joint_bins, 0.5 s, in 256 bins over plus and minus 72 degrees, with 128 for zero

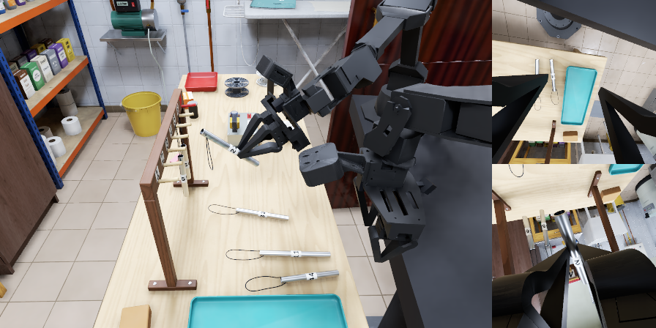R joints 58 33 70 -53 37 69, 487 28 210, 78 35 -52, -38 92 5, 11. L joints 54 4 99 -1 79 55, 281 179 181, 0 5 -100, -3 100 5, 66. Camera 420 500 545, 10 -79 -61, -99 -12 -1

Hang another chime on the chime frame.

132 141 103 115 124 126 4 128 128 128 128 128 128 255
